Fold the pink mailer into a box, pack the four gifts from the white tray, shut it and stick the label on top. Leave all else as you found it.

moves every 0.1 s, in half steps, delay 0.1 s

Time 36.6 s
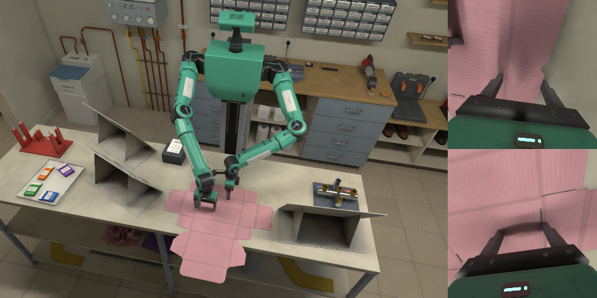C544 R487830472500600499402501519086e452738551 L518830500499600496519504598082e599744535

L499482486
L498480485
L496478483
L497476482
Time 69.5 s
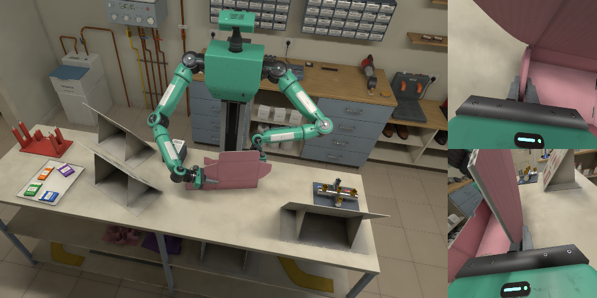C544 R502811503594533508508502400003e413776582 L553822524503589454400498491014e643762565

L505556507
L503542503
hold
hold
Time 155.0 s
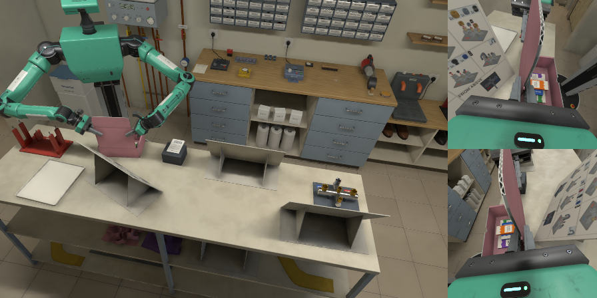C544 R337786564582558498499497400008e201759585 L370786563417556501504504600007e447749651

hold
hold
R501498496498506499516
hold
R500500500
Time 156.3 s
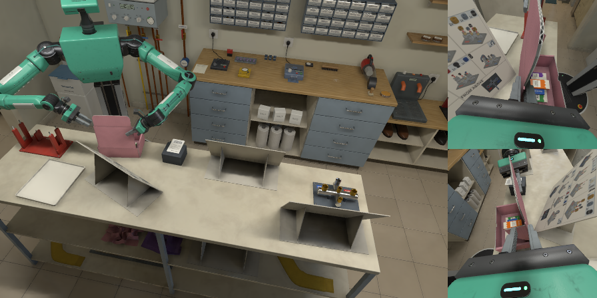C544 R321769570580560494496495400024e187749589 L369787566417556494503515599007e450750656

R539474568486512562500 L505530546443500501500e524526588
R544482562483514568540e684432393 L504534544443500501500e517528587
R546486556483516571500e709418409 L505538539443498501500e508534582
R559492539491512562500 L506536532449498501500e502532571
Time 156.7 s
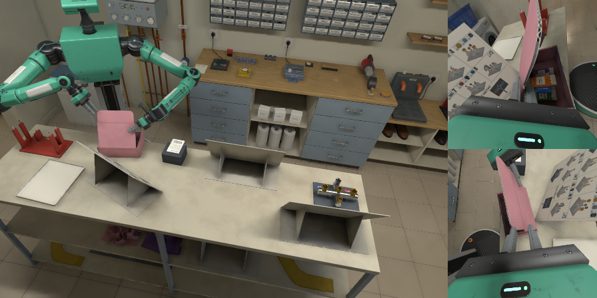C544 R328763586544588479493480402045e225735567 L369791577417546469503559581007e455756679

R583504514508504549500 L505532525460498500500
R597514495520502538500e651468491 L501524517473500500500
R600520483525502532500e633454502 L499516510484500500500
R598528482520500526500 L500510506493500499500
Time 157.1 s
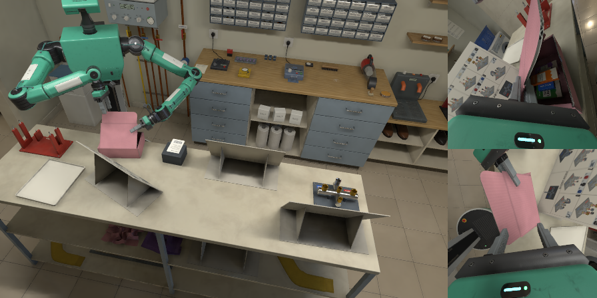C544 R344764588513597482496482402064e252728564 L370796581416535458502578563007e454761687

R600540486511500515500
R578546505505500504500
R537544530
R509540545494498498500 L499502502
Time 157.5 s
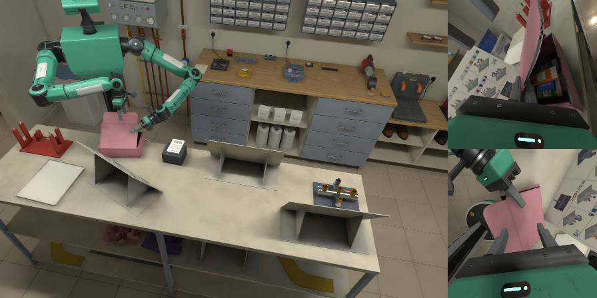C544 R365772587499600491497491400064e275726568 L370797582416534457502581559007e454762688

R499538547484498500500
R500542537476500500500
R500550524467500501500
R499552507465500501500
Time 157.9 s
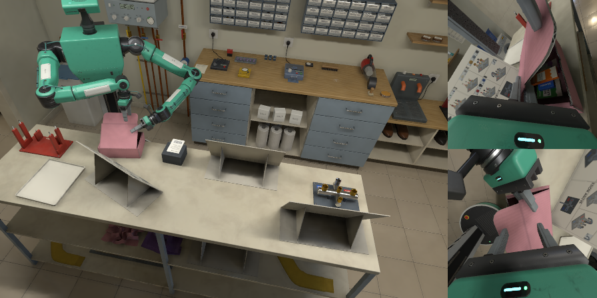C544 R366782596499598478497478402064e282729571 L370797582416534457502581559007e454762689

R496552489463500502500
R495544472466500502500 L499498502
R495536461472500502500 L499500504499500502500
R493526457482502500500 L498504509496502502500
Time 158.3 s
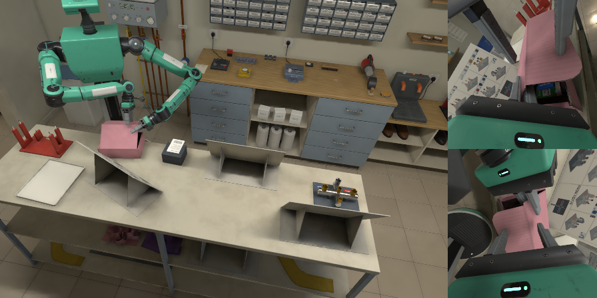C544 R366791595499590457498457410065e286729573 L370797581417535456502580559007e454762688

R493520462492502501500 L498506511492502501500
R495516472 L497510513489502501500
R495516488 L498514514485502502500
R496514499500500500500 L498516514482502503500
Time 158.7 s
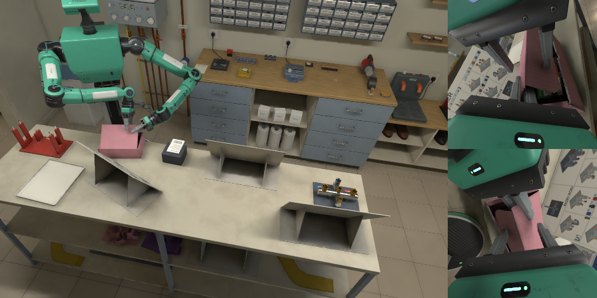C544 R366797588498587451498451413065e285730573 L370799582417531453502584554007e453764691

R498510506503500500500 L498518514480502501500
R498506509506500500500 L498520514479502500500e471546530
R498504509508500499500 L498524514475502502500e459562538
R498502506507502498500 L498522514477500502500e461554532
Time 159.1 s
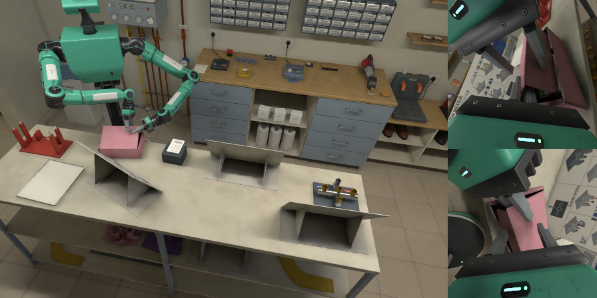C544 R366800589499588453498453412065e285732573 L370802584417523450501592540007e449772697

Le477530517
R498496499
hold
hold
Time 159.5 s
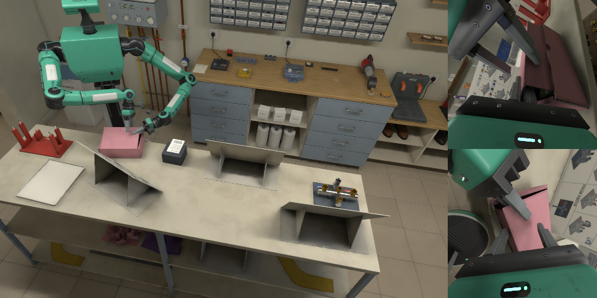C544 R366800590499590456498456410064e285733573 L370804585417518447501595530007e444779701

R488502514508496499500
R479506530518494500500
R474510539523492498500
R476508537523492498500 L497502503502502501514
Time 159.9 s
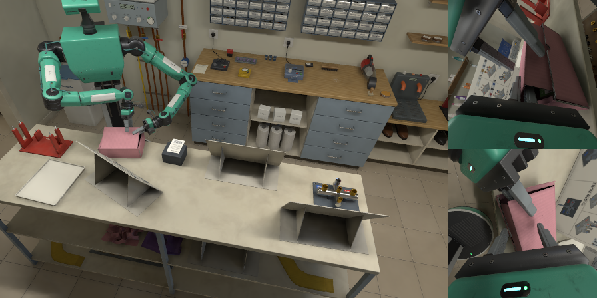C544 R362802595500594466501466406064e280735572 L370804585417518447501595530007e444779701

R485504524
R494500510
hold
L505496504
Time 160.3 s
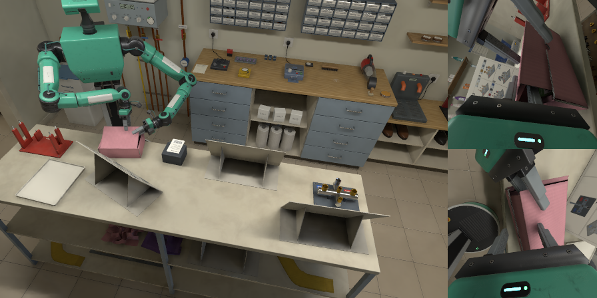C544 R361802598501596472503472404064e278736571 L370805585416517448501595531021e443779701

L531488522e498502530
R499502502 L562482541e493504560
R498512506 L580480551e485508572
R498524509 L581478550500498497523e480508568
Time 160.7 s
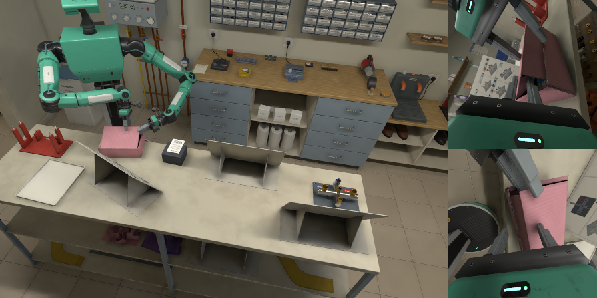C544 R361803598501596472503472404064e278737571 L382802592416518448501595531021e442779712

R498534509 L572462539503486487500e499484568
R498536506 L567446524508472475500e533436563
R496534505 L574462506512464471500e554406542
R497530503 L589492493515464471500e558396519
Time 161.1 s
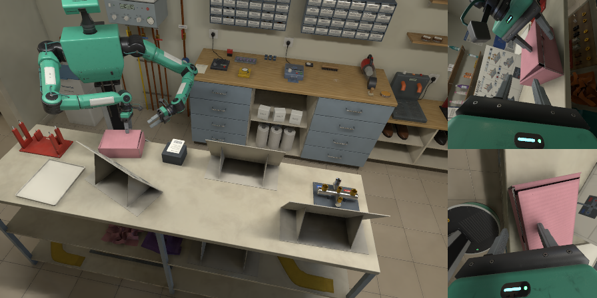C544 R361810600501596472503472404064e279740572 L396794598427530438508593536044e444773723

R497526503 L602514483518464473500e554398499
R499516502 L613520480519464472500
L618522481519464472500
R497504500503500500500 L618520484518464470500
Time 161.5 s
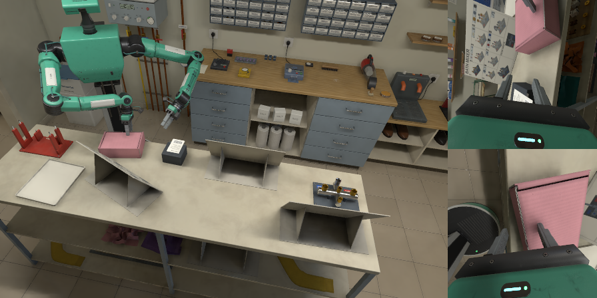C544 R361814600501596471503471404064e279743573 L422798594458555428515583554044e458745723

R497492500 L610518487515466473500
R494474500503500500506 L596514488514472478500
R486438495 L553508494509482487500
R471414491 L516500500
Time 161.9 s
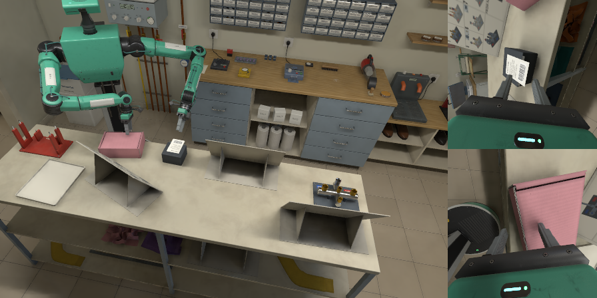C544 R360808599501596472503472404070e277739572 L442802592481567428516575565044e460739721

R442426476
R415452460
R400468453
R399472452 L497498500
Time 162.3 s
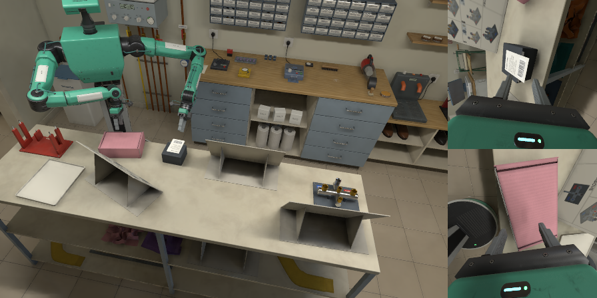C544 R347796593501596472503472404070e266733567 L442802592482567428516574565044e460739721

R400476453
R402476454
R401476456
R399474454
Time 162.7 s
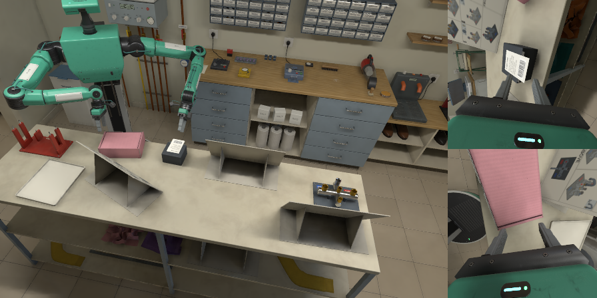C544 R323791580501596473503473404070e235726564 L442802592482567428515574565044e460739721

R399474452
R399476452
R399476454
R406476458
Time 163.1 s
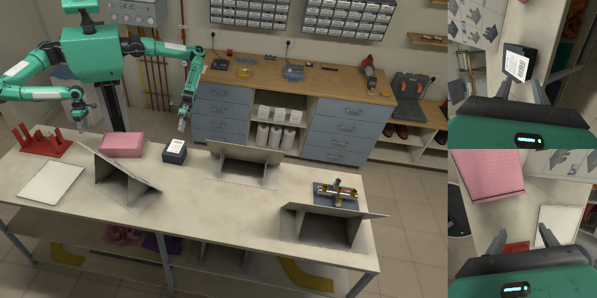C544 R302786569501596473503473404070e210722570 L442802592482567428516574565044e460739721

R443486474e444484525
R478494492
hold
hold
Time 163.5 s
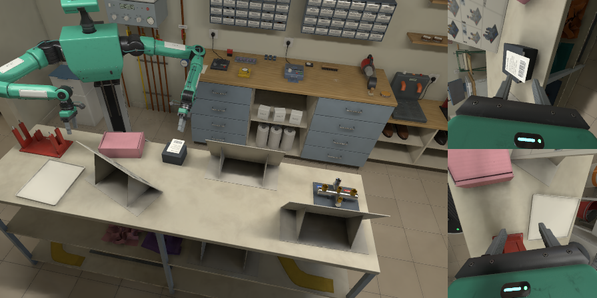C544 R295784566501596473503473404070e202719573 L442802592482567428516574565044e460738721

L492522479500498500500
L483544456500496500500
L482546450500496500500
L488534463
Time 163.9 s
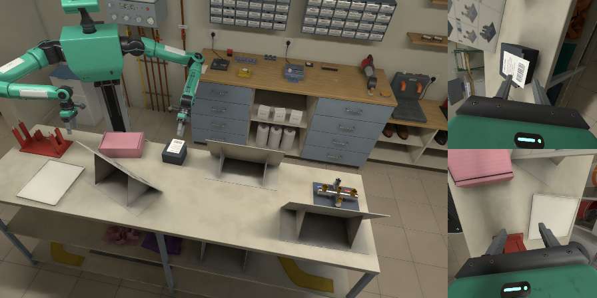C544 R295784566501596473503473404070e202720573 L440808586483567428514574565044e457749718

L493516481
hold
hold
L499498504500500500460
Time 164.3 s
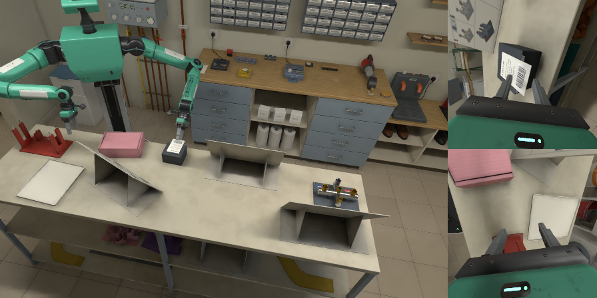C544 R295784566501596473503473404070e202720573 L439812582484567427514574565044e455758713

L499498502500500500460
L499498502501500498460
L499498502500500500479
hold
